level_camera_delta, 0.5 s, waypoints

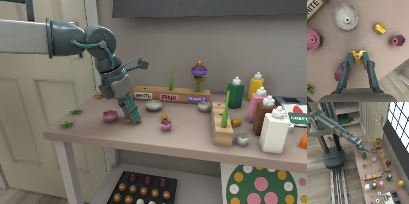R -68 255 525, 27 94 21, 63 0 -78, 27. Base. Camera 1077, -1 38 92, 100 1 0

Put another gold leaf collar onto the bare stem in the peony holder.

R500500500501500501483 B500500500
